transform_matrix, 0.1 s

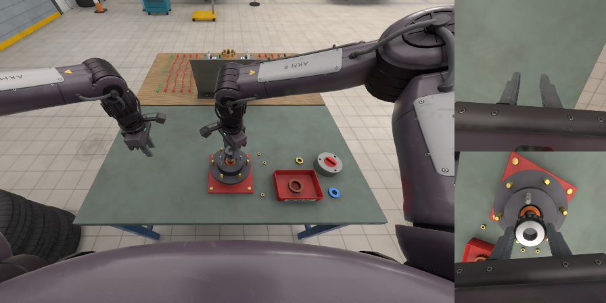R 478 -12 189, 0 0 -100, 86 52 0, 49. L 479 288 193, 0 0 -100, -100 -9 0, 30. Base. Head 0 55. Camera 129 2 685, 57 0 -82, 0 -100 0
right matrix: -0.516 0.857 -0.004 0.478 0.857 0.516 0.001 -0.012 0.003 -0.003 -1.000 0.189; gripper: 0.049
left matrix: 0.089 -0.996 0.000 0.479 -0.996 -0.089 0.000 0.288 0.000 0.000 -1.000 0.193; gripper: 0.030
base: 0.000 0.000 0.000
head: -0.001 0.961

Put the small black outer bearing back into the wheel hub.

right matrix: -0.515 0.857 -0.003 0.477 0.857 0.515 0.001 -0.012 0.003 -0.002 -1.000 0.184; gripper: 0.039
left matrix: 0.089 -0.996 0.000 0.479 -0.996 -0.089 0.001 0.288 -0.001 0.000 -1.000 0.193
head: 0.001 0.962
